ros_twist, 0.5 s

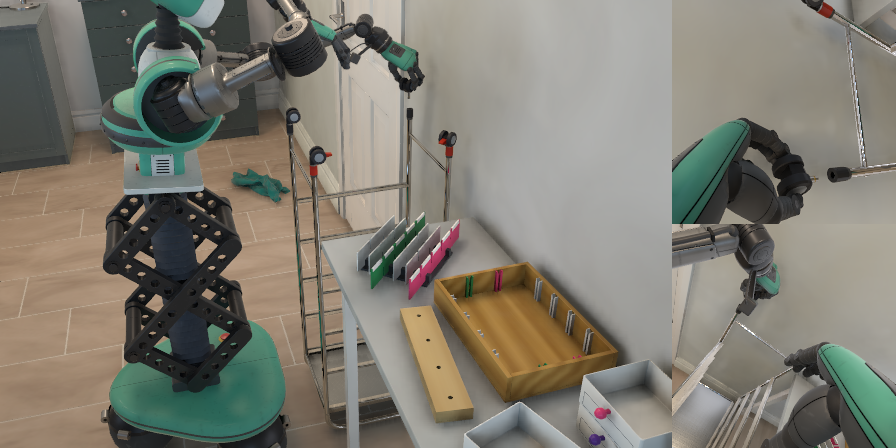R 427 57 395, 0 0 -100, 100 0 0, 96, tips 15 -12 123, 21 106 124, 4 106 125, -13 107 122, -28 104 102. L 721 196 270, 39 33 -86, -63 78 2, 30, tips 15 -21 124, 23 -67 125, 7 -66 125, -10 -43 56, -22 -41 51. Base. Camera 27 -1717 927, 20 85 -49, 97 -25 -3

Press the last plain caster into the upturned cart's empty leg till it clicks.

right_twist: {linear: {x: 0.000, y: 0.000, z: 0.000}, angular: {x: 0.00, y: 0.00, z: 0.00}}
right_gripper: {position: 0.096}
right_thumb: {thumb_x: 0.000, thumb_y: 0.000, thumb_z: 0.000}
right_index: {index_x: 0.000, index_y: 0.000, index_z: 0.000}
right_middle: {middle_x: 0.000, middle_y: 0.000, middle_z: 0.000}
right_ring: {ring_x: 0.000, ring_y: 0.000, ring_z: 0.000}
right_little: {little_x: 0.000, little_y: 0.000, little_z: 0.000}
left_twist: {linear: {x: 0.005, y: 0.001, z: -0.026}, angular: {x: -0.01, y: 0.01, z: 0.01}}
left_gripper: {position: 0.016}
left_thumb: {thumb_x: 0.000, thumb_y: 0.000, thumb_z: 0.000}
left_index: {index_x: 0.000, index_y: 0.000, index_z: 0.000}
left_middle: {middle_x: 0.000, middle_y: 0.000, middle_z: 0.000}
left_ring: {ring_x: 0.000, ring_y: 0.000, ring_z: 0.000}
left_little: {little_x: 0.000, little_y: 0.000, little_z: 0.000}
cmd_vel: {linear: {x: 0.000, y: 0.000}, angular: {z: 0.000}}
